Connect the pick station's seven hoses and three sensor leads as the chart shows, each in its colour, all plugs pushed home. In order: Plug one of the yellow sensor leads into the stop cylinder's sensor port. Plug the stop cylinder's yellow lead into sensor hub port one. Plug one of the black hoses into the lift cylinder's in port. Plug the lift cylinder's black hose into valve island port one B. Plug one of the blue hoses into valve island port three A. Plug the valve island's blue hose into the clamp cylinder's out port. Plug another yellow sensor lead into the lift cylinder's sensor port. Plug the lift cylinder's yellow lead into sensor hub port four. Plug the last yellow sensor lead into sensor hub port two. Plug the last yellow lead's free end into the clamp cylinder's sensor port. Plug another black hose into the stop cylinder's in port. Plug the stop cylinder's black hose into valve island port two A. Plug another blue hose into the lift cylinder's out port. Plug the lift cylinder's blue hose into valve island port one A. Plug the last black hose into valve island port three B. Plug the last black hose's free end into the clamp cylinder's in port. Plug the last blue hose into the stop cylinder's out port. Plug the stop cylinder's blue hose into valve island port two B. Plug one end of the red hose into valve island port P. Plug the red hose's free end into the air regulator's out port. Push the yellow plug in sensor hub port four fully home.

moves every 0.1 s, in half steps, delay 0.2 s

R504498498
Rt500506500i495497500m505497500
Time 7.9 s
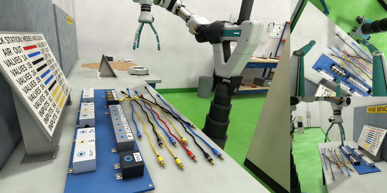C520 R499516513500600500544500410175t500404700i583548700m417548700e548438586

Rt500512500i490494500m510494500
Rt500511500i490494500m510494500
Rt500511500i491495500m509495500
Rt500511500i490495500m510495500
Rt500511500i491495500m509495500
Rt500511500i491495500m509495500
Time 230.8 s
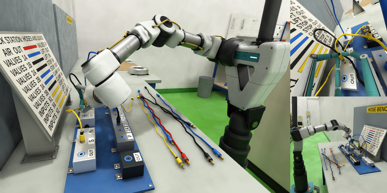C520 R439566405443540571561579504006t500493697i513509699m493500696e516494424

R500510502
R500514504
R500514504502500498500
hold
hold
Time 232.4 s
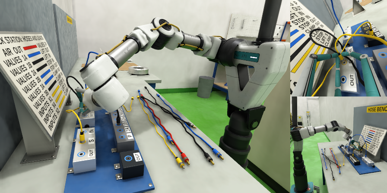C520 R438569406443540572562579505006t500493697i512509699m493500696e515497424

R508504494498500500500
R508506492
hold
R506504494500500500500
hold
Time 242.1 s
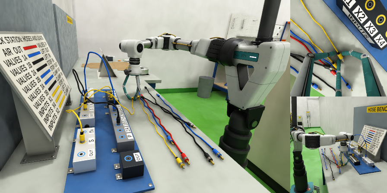C520 R488587472500600500447500585023t500482699i516509699m484509699e539506544

Rt500504500i497498500m503498500
Rt500504500i501500500m503498500
Rt500499500m504498500
Rt500502499i497498499m502499499
Rt500508497i489494496m509495496
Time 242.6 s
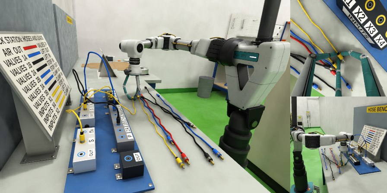C520 R488587471500600500447500585016t500487699i514508699m487507699e539506544

Rt500514495i481490493m516491493
Rt500514495i479488492m519491492
R504500500504500500500i478487491m515496495
R502498496516500501500i481487492m513500496
R503498490532500502500i481486492
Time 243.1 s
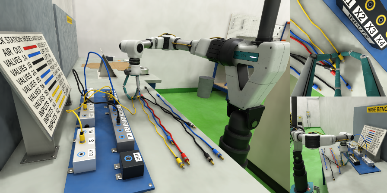C520 R488587472500600500447500585007t500492697i513508698m493500696e539506544

R503498486544500502500t500510496m514500496e430470428
R503498484552500503500
R503498484554500503500i481485492m514501496
R503498486554500503500
R503500486552500503500t500509497m515502496
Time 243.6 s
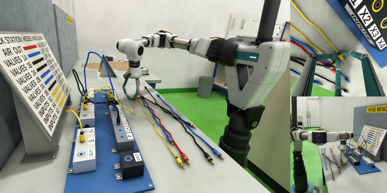C520 R488587471499597523447480582007t500493697i513508699m493501697e530502534

R503500486552500503500
R503502486552500503500e440486385
R503502486554500503500i478485490e445476373
R503502486554500503500t500510497i476488491m514492494e451482369
R503502488550500505500e460494380
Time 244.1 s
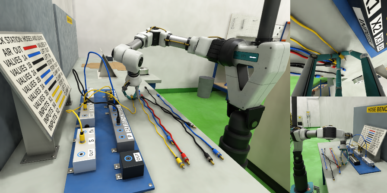C520 R488587471498583556447452570007t500494697i515508699m495503697e515498513

R502494492536500504500
R502484496
R504464502496500500500
R504448504480500499500
R502436506468500498500
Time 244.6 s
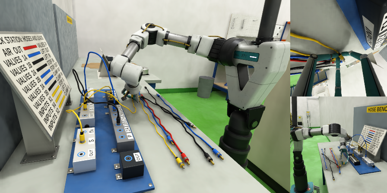C520 R488585471497565576448434554006t500493697i513509699m494501697e507496492

R502438506466500498500
R502454504474500499500
hold
Rt500511496i480485491m515496494
hold
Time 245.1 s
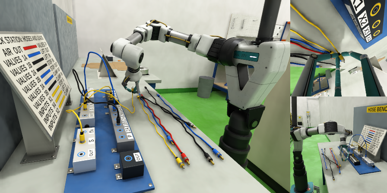C520 R488575471498578562447446566006t500493697i512510699m493500697e513490506

hold
R502496498
hold
R502492498
R498468500494502500500e511484515
R494438500488502499500e525456525
R488394501480504501500e540442544
